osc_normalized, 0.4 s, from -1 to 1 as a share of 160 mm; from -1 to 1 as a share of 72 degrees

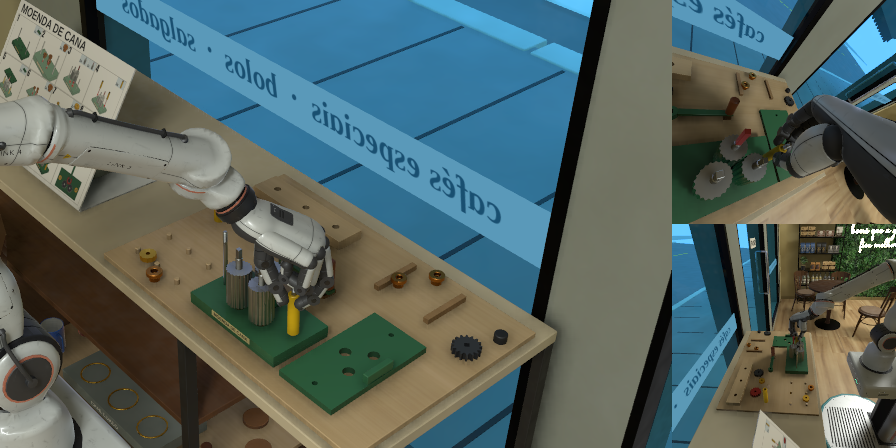R 506 -82 123, 2 -4 -100, 77 -64 4, 8, tips 21 52 177, 34 82 177, 8 79 178, -14 61 79, -31 59 72. Base. Camera -379 -1063 1176, 58 58 -57, 73 -68 5

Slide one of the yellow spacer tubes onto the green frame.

[-0.001, 0.004, -0.030, 0.000, 0.000, 0.000, 1.00, 0.000, -0.029, 0.007, 0.001, 0.009, 0.004, 0.002, 0.011, 0.009, 0.000, 0.000, 0.000, 0.000, 0.000, 0.000, 0.000, 0.000, 0.000]
